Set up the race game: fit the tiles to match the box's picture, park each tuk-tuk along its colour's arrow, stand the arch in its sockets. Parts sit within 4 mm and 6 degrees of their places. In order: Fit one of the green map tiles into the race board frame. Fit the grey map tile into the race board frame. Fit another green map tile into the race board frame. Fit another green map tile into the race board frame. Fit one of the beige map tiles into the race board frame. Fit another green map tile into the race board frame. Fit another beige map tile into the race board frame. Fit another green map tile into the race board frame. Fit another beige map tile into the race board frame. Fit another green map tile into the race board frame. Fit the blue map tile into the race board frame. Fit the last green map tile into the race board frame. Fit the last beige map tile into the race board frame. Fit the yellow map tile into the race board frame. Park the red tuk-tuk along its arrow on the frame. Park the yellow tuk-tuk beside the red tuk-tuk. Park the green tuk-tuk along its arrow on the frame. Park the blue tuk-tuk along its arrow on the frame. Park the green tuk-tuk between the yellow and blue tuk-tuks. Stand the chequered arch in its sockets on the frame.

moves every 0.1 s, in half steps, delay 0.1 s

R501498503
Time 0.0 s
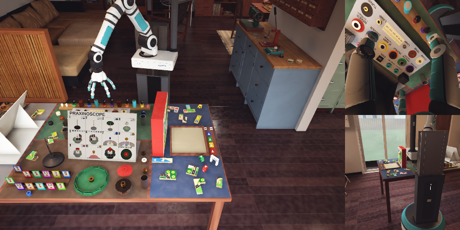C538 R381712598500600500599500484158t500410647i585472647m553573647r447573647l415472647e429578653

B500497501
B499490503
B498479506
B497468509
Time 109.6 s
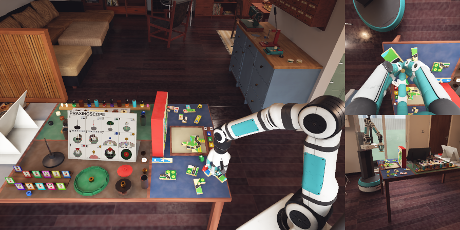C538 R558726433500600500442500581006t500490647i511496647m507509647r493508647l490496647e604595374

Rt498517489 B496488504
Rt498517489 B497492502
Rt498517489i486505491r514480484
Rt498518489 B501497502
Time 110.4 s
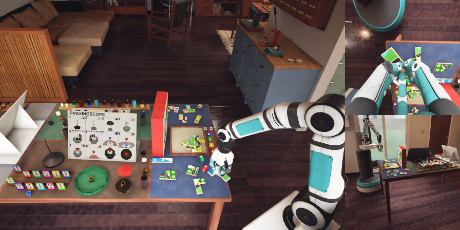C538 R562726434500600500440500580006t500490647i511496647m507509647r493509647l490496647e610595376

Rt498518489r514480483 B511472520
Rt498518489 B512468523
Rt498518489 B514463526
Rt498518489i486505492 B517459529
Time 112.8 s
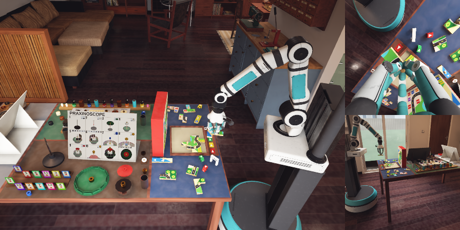C538 R566726510500600500402500519006t500489647i511496647m507509646r493508647l490496647e642595497

Rt498518489 B524442543
Rt498518489 B523445541
Rt498518489 B522448538
Rt498518489 B520451536
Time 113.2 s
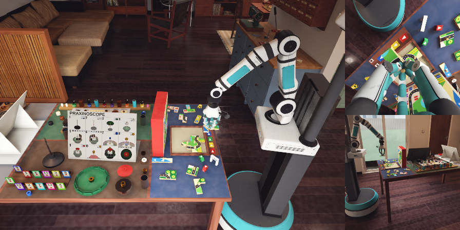C538 R562726522500600500400500506006t500489647i511496647m507509646r493508647l490496647e638595519

Rt498518489 B519454533
Rt498518489 B517459530
Rt498518489i487506492 B515464527
Rt498518489 B512468523
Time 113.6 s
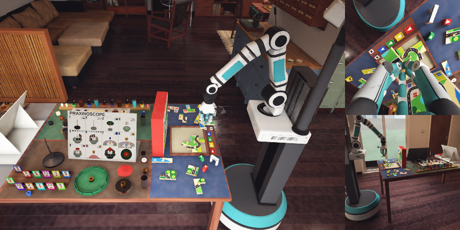C538 R557726532500600500400500497006t500489647i511496647m507509646r493508647l490496647e633595536

Rt498518489l515504491 B511472520
Rt498518489 B509477516
Rt498518489 B507482513
Rt498518489 B504488509
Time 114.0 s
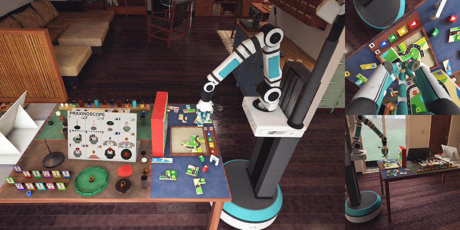C538 R554726537500600500400500491006t500489647i511496647m507509646r493508647l490496647e629595546

Rt498518489 B503493506
Rt498518489
Rt498518489
Rt498518489
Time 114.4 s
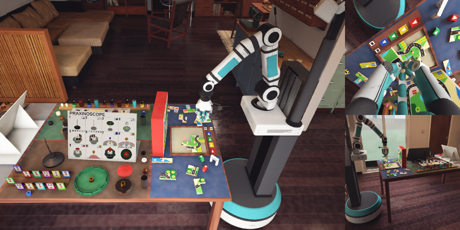C538 R553726537500600500401500489006t500489647i511496647m507509646r493508647l490496647e628595549

Rt498518489
Rt498518489
Rt498518489
Rt498518489
Rt498518489
Rt498518489
Rt498518489
Rt498518489
R493504502t498518489
R481512499500502500500t498518489i486505492
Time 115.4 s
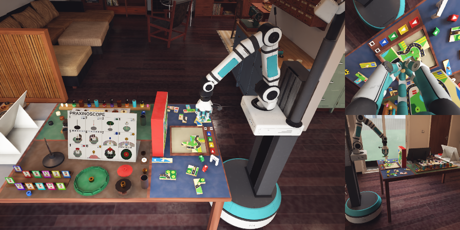C538 R553726537500600500401500490006t500489647i511496647m507509646r493508647l490496647e627595549

R460530498500504500500t498518489
R438546493500504500500t498518489
R419558493500506500500t498518489r514479483
R413564492500508500500t498518489
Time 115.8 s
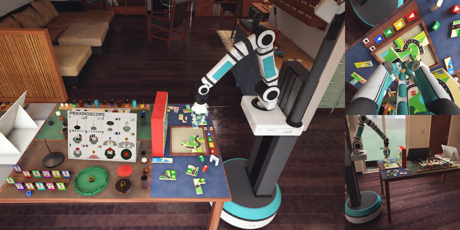C538 R545732536501600500400501492006t500489647i511496647m507509646r493508647l490496647e617598548

R411568492499508502500t498518489
R411568492499508502500t498518489
R419570493499506502500t498518489
R432572493499504502500t498518489m488484487
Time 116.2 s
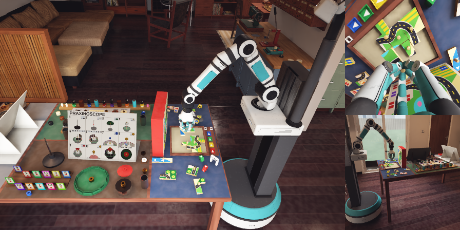C538 R525746534501600500400501497006t500489647i511495647m507509646r493508647l490496647e595611545

R456564496t498518489
R483550500501502503500t498518489
R497530501t498518489
R501516503t498518489
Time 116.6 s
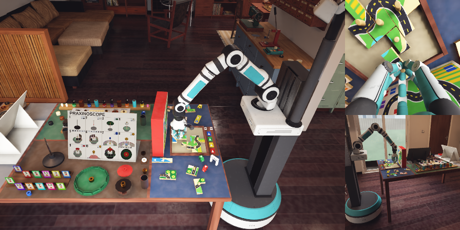C538 R515760533501600501400501500006t500489647i511495647m507509646r493508647l490496647e583622543

R501506503t498518489
Rt498518489
Rt498518489
Rt498518489
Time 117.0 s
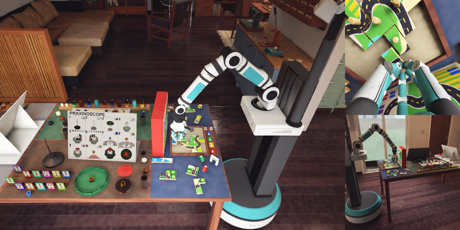C538 R515763533500600501400500500006t500489647i511495647m507509646r493508647l490496647e582624543

Rt498518489
R502500501t498518489
R500502500504498500500t498518489
R500508500505498498500t498518489l514504491
R500512500t498518489
R500512500t498518489
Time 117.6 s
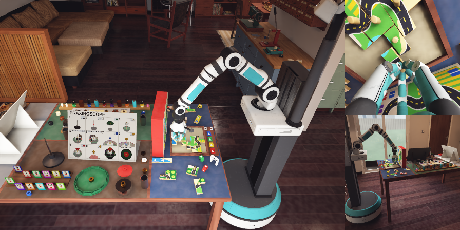C538 R515764533501600503400501499006t500489647i511495647m507509646r493508647l490496647e581625542

R501506498t498518489l514504492
R501504498t498518489
Rt498518489
R500502500t498518489i486505491r514480482l515504491
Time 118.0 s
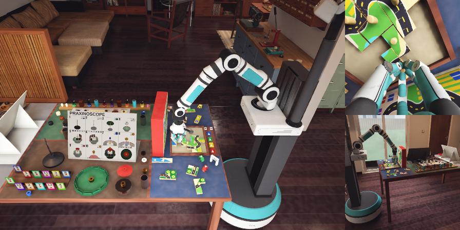C538 R515766533502600503400502499006t500489647i511495647m507509646r493508647l490496647e580627542

Rt498518489
R502500501t498518488
Rt498518489l514504492
Rt498518489
Rt498518489
Rt498516490i488505493m489486489r513481485l513504492
Rt499508496i495502497m495493496r506491494l506502497
Rt500499500i500499500m501500500r501500500l500499500
Ri501500500r500501500
Rm500500499l499500500
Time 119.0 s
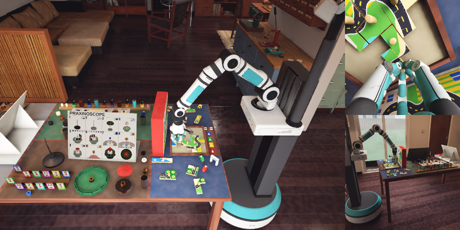C538 R514766533501600503400501499009t500488648i512495647m508510647r492509647l488496648e580627542

Rt500500499i501500499m500501499r500500499
Rt500498499i502500499m501501499r499501499l498500499
Rt500496499i504499499m502503499r497503499l496499499
Ri503499500m502503500r497503499l495498499
Rt500498500m501502500r498502500l497499500
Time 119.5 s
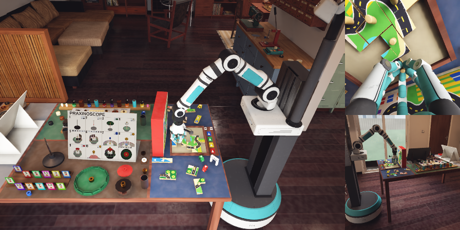C538 R515767533502600503400502499013t500486647i514495646m509512646r491511646l487495647e580627541

Ri500500501m500500501r500501501
R501486503i500501500
R501470503t500499500i501500500m500501500r500501500l499500500
R507454488t500497500i503500500m501503500r499502500l498500500
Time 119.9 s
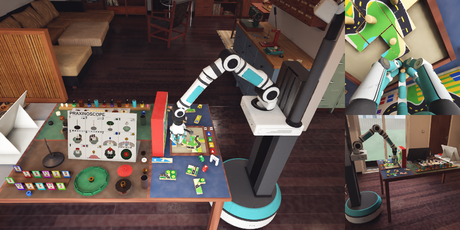C538 R515766533502600503400502499018t500483647i516494647m510513647r490513647l484494647e580626542

R514446469
R524454436500504500500r499502500
R534472406500508500500
R539488387497510501500
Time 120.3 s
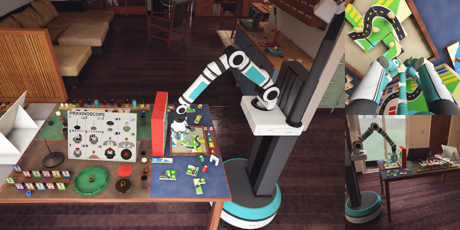C538 R517756525501600503400501500022t500481647i518494647m511516646r489515647l482494647e586620539

R541494381497512501500
R542498383497514501500
R542498383497514501500
R542498383497514501500
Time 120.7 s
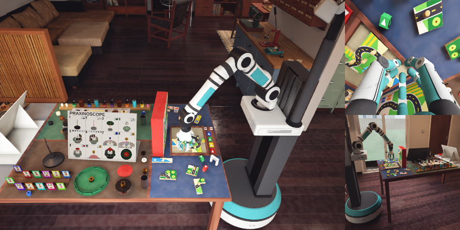C538 R525755500501600503400500509023t500480647i519494647m511516647r488516647l482494647e591619527

R543498382497516501500
R543498382496516499500
R541496383496514499500
R541498387497512501500
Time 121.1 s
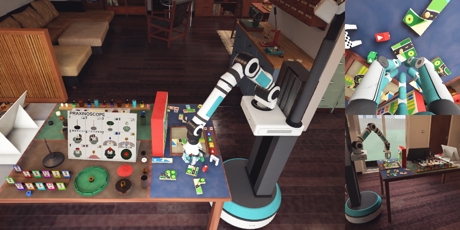C538 R533755475500600501402500520023t500480647i519494647m511516647r488516647l482494647e595622516

R540500389497512501500
R534510412497508501500
R521520444497506501500
R510522474
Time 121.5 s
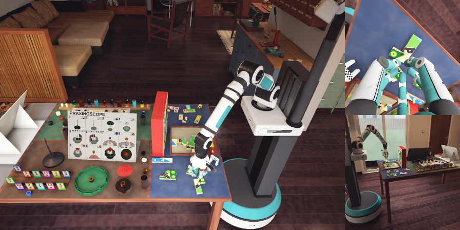C538 R541756452500600501404500528023t500480647i519494647m511516647r488516647l482494647e598627505

R504516491
hold
R501500503
hold
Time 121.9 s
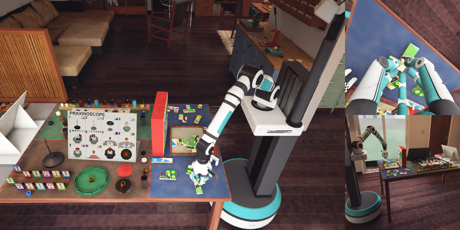C538 R542760448500600500404500529023t500480647i519494647m511516647r488516647l482494647e597630502

hold
R501510503
R501522503
R501530503
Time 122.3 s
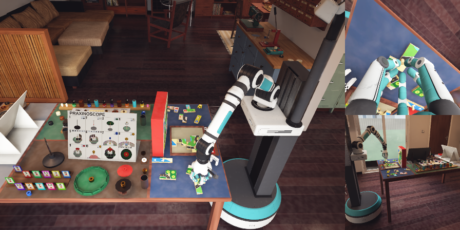C538 R542761448500600500404500529023t500480647i519494647m511516647r488516647l482494647e597630502

R501532503t500502500i498501500m499498500r501499500l502501500
R503526503t500505500i494502500m497496500r503496500l505502500
R504516501t500505500
R502506501t500505500i494502500m497495500r503496500l506502500
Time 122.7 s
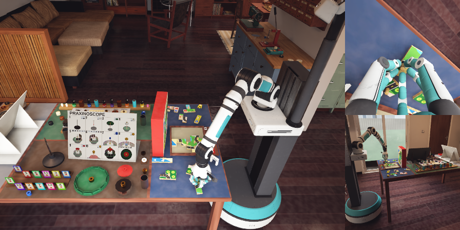C538 R542767448500600500404500529020t500483647i517495647m510515647r489515647l483495647e595634500

Rt500505500i494502500m497495500r503496500l506502500
Rt500505500i494502500m497495500r503496500l506502500
Rt500501500i498500499m497495500r504495500l501500499
Rt500503498i494502496m497496497r503496497l506502496
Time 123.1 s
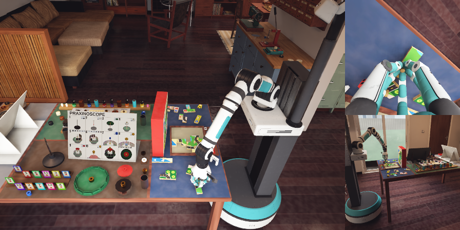C538 R542768448500600500404500529010t500487648i512497648m507510648r492511648l488496648e595635500

R501502503t500509495i487504492m493490493r507491493l513504492
R503498503t500514492i481506488m490486488r510486488l519506488
R503482503t500514491i479507486m489484487r511485487l521507486
R500462506i480506487r511485488l520506487
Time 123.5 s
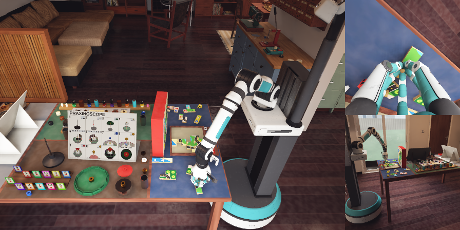C538 R542768448500600500404500529007t500489647i511497647m506509647r493509647l489497647e595635500

R495444524500498500500t500513492
R488436547501490498500
R479444578500474500500
R471462604500460500500
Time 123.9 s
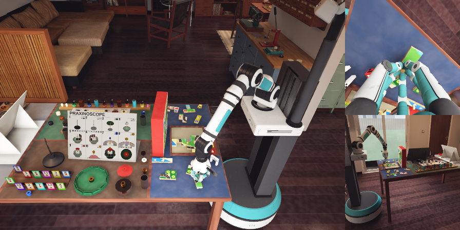C538 R541759453500600500404500526006t500489646i510497647m506509647r493509646l489497647e597628505

R467480620500450500500
R465490624500444500500
R467496626500442500500
R465498626500444500500
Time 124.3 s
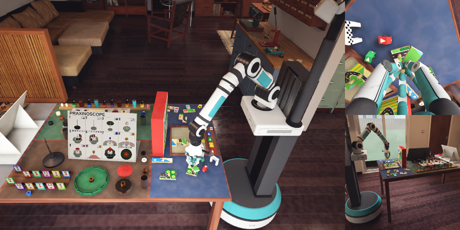C538 R534754476500600499400500492006t500489646i510497647m506509647r493509646l489497647e595620517

R465498626500444500500
R465498624500442500500
R467498625501442503500
R465498626501442503500
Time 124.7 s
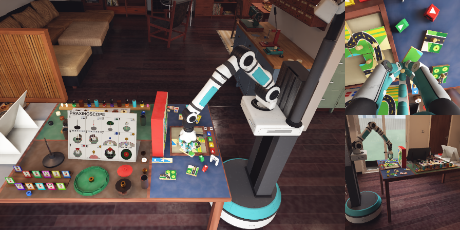C538 R527754503501600498412500452006t500489646i510497647m506509647r493509646l489497647e592617530

R465498626499444502500
R465500624500444500500
R468508616502446501500
R473518605501452503500
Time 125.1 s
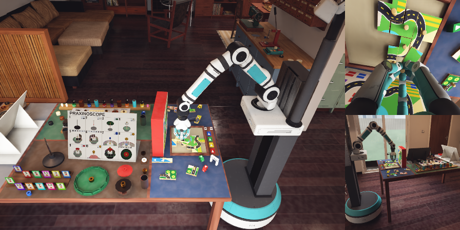C538 R519754529501600498439499421006t500489646i510497647m506509647r493509646l489497647e588617543

R482532570501468503500m488484487l520505487
R492540533502484501500
R499534508
R501520503
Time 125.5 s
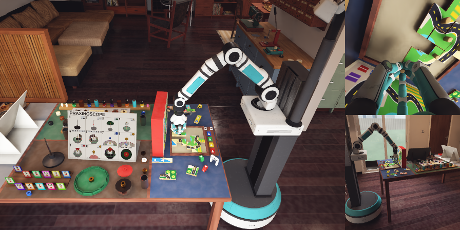C538 R515760545501600498460499408006t500489646i510497647m506509647r493509646l489497647e583622549

R502506501499500502500
hold
hold
hold
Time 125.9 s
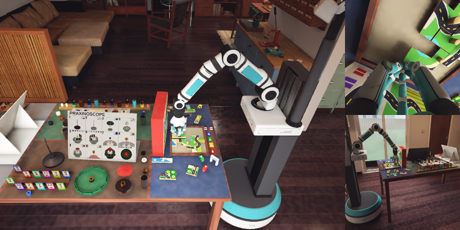C538 R515763545500600498460499408006t500489646i510497647m506509647r493509646l489497647e582623550

R502500501501502498500
R502504501501504498500
R502508501
R502512501r510484488l520504488
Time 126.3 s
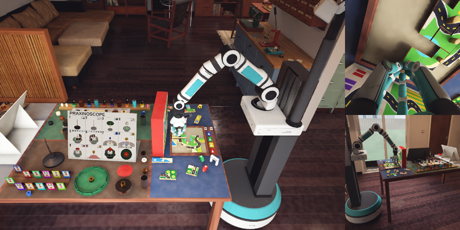C538 R515764545501600499459499409006t500489646i510497647m506509647r493509646l489497647e581624549

R500510500
R498506499
hold
R502502501
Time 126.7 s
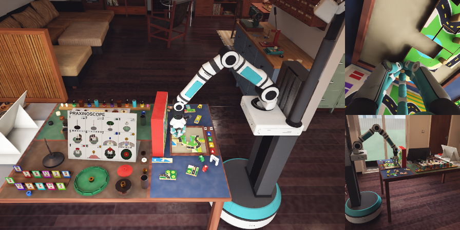C538 R514766545501600499459499409006t500489646i510497647m506509647r493509646l489497647e580625549

R502502501
R502502501
hold
hold
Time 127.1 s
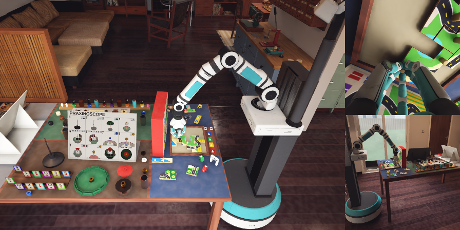C538 R514766544501600499459499409006t500489646i510497647m506509647r493509646l489496647e580626549

Rt500510495i485504491m491487491r508488492l515504492
Rt500503498i495501497m497496497r503496497l505501497
Rt500499500i501500500m500501500r500501500l499500500
hold
Rm500500499r500500499l499500500
Rt500499500i501500500m500500499r499500500
Rt500497499i503499499m502502499r498502499l497499499
Rt500496499i504499499l496499499
Rt500498500i504499500m502502500l496498500
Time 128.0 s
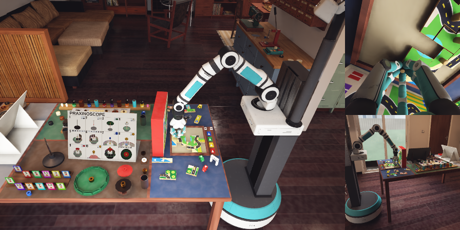C538 R515767544501600499459499409013t500485646i513496647m508511646r491511646l487496647e580626549

Ri502499500l498499500
R502496501t500501500l500500501
R502484501i499500501
R503468503500498500500i500500501
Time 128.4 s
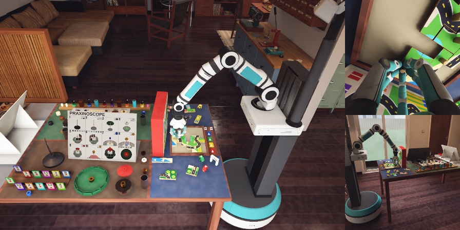C538 R515766544501600499459499409016t500484646i516495647m509513647r490513646l484495647e580626549

R510454519500492500500i500499500
R519450539500484500500t500498500i502499499m501501500r499502500l498499499
R530460572500470500500t500496500i503499499m502503500r498503500l497499499
R539474599500456500500l497499500
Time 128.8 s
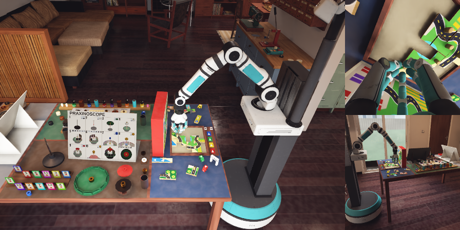C538 R517757550501600499467499406018t500483646i516495647m510514647r490513646l484495646e585620551

R535486614500448500500
R523492618499444502500
R500496618500444500500
R475498615500444500500
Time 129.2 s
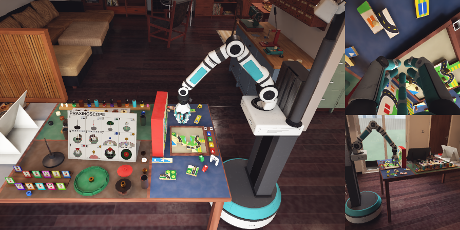C538 R523755574501600499504499400023t500481646i518494646m512516647r488516646l482494647e590616562

R446500601502444501500
R423500584501442503500
R403500563501442503500
R392500547502444501500
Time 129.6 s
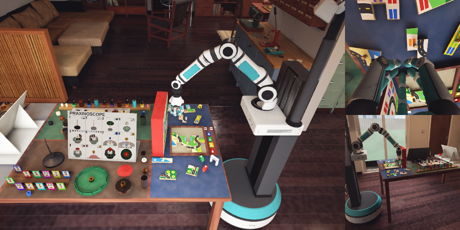C538 R510755594501600499545499410023t500481646i518494646m512516647r488516646l482494647e585623572

R392502529502444501500
R399506517501446503500
R424512509501456503500
R453518506501468503500
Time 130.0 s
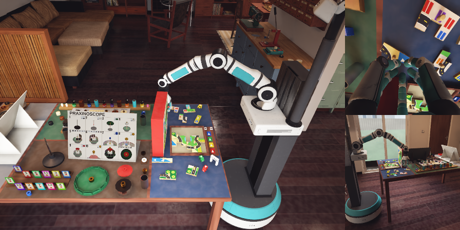C538 R488756600501600500576499435023t500480646i518494646m512516647r488516646l482494647e574640575

R478516500501482503500
R494512500
R501506498499498502500
hold
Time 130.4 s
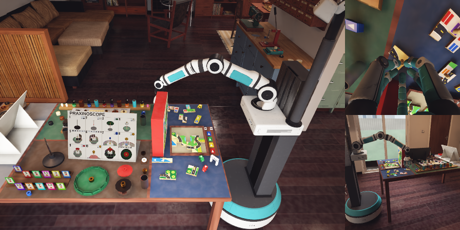C538 R484760601501600500583500444023t500480646i518494646m512516647r488516646l482494647e570649576

hold
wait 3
R503496499
hold
hold
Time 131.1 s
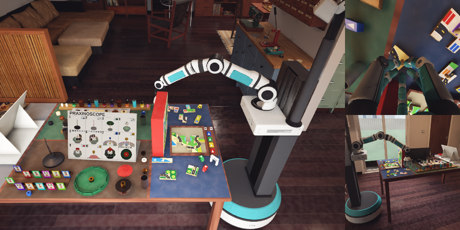C538 R484760601500600500583500444023t500480646i518494646m512516647r488516646l482494647e570648576

hold
R503510499
R501522498
R501532498
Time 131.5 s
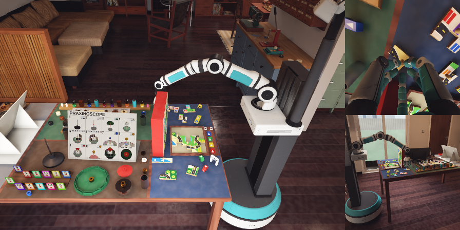C538 R484761600500600500583500444023t500480646i518494646m512516647r488516646l482494647e570649576

R503532499t500501500i499500500m499498500l502501500
R503526499t500504500i496501500m497496500r502497500l505502500
R502514501t500504500m497496500
R502506501t500504500i495502500m497496499r503497500l505502499
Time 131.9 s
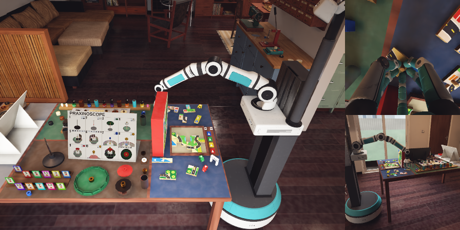C538 R484768600500600500583500444019t500483646i517494647m510514647r489514646l484495647e569653576

R502502501t500504500i495502500m497495500r503497500l506502500
Rt500504500i495502500m497496500r503497500
Rt500504500i495502500m497496500r503496500l505501500
Rt500505500i500500499m500500499r503496500l500500499
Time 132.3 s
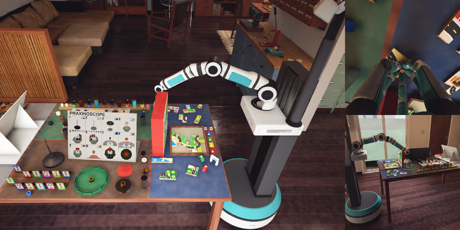C538 R484768600500600500583500444011t500487647i513496648m508510648r492511647l489497648e568654576

Rt500500499r503496500
R503498499t500503498i493502497m496494497r502496498l507502497
R503484499t500508495i486504493m491488493r506491493l514504493
R506468500500502500500t500513493i480507489m488484489r510486489l520506489
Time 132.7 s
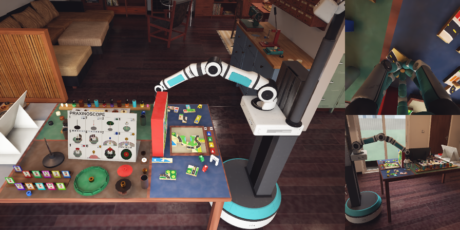C538 R484768600500600500583500444009t500487647i512496647m508510647r493509647l489497647e568654576

R526452499500504500500t500514492i480507487m488483487r511485487l521506486
R551448496500508500500r511486488
R581452490502528501500
R604462486500550500500l520506487
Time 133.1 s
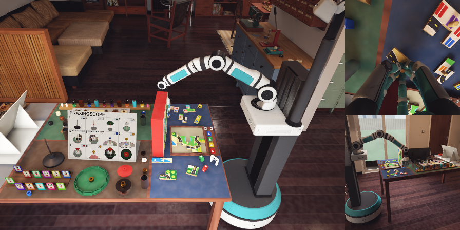C538 R491759599500600500580500440006t500489646i511497647m507509647r494509646l490497647e572643575

R617472480500566500500
R621482476500574500500
R620490467501576498500
R615492456499578497500
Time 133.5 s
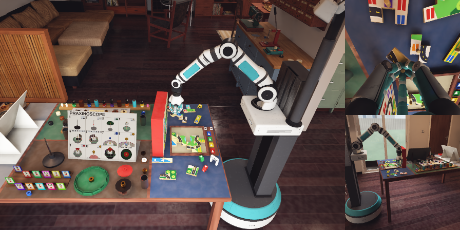C538 R515754594499600501542501409006t500489646i511497647m507509647r494509646l490497647e585623573

R608496441498578499500
R597498426500578500500
R576498407501578498500
R552498393499578497500
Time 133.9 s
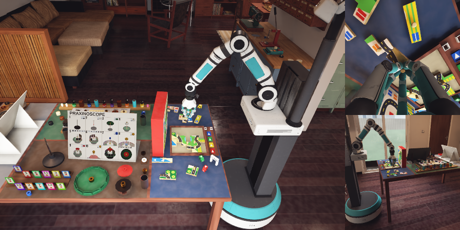C538 R537753580499600501486501401006t500489646i511497647m507509647r494509646l490497647e596611567

R522498386498576499500
R497500385500576500500
R473498385500576500500
R457498387498578499500
